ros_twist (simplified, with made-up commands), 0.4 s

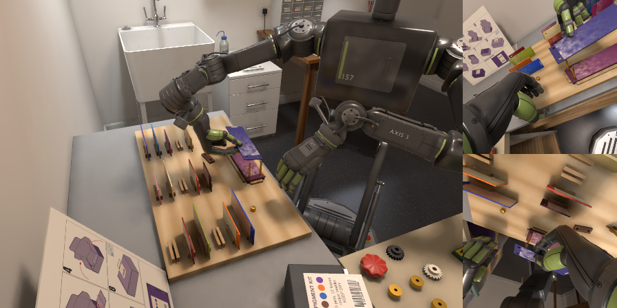R 420 -258 131, -50 82 -27, 14 -23 -96, 0, tips 15 39 123, 23 53 125, 6 52 125, -10 43 56, -22 42 51. L 429 -89 89, -9 -11 -99, -80 61 0, 35, tips 15 -22 125, 21 -71 125, 4 -72 126, -12 -73 122, -27 -75 109. Base. Camera 1046 66 618, -71 -39 -59, -48 88 0

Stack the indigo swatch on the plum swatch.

right_twist: {linear: {x: -0.051, y: 0.004, z: -0.052}, angular: {x: 0.18, y: 0.24, z: -0.01}}
right_gripper: {position: 0.000}
right_thumb: {thumb_x: 0.000, thumb_y: 0.000, thumb_z: 0.000}
right_index: {index_x: 0.000, index_y: 0.000, index_z: 0.000}
right_middle: {middle_x: 0.000, middle_y: 0.000, middle_z: 0.000}
right_ring: {ring_x: 0.000, ring_y: 0.000, ring_z: 0.000}
right_little: {little_x: 0.000, little_y: 0.000, little_z: 0.000}
left_twist: {linear: {x: 0.000, y: 0.000, z: 0.000}, angular: {x: 0.00, y: 0.00, z: 0.00}}
left_gripper: {position: 0.035}
left_thumb: {thumb_x: 0.000, thumb_y: 0.000, thumb_z: 0.000}
left_index: {index_x: 0.000, index_y: 0.000, index_z: 0.000}
left_middle: {middle_x: 0.000, middle_y: 0.000, middle_z: 0.000}
left_ring: {ring_x: 0.000, ring_y: 0.000, ring_z: 0.000}
left_little: {little_x: 0.000, little_y: 0.000, little_z: 0.000}
cmd_vel: {linear: {x: 0.000, y: 0.000}, angular: {z: 0.000}}
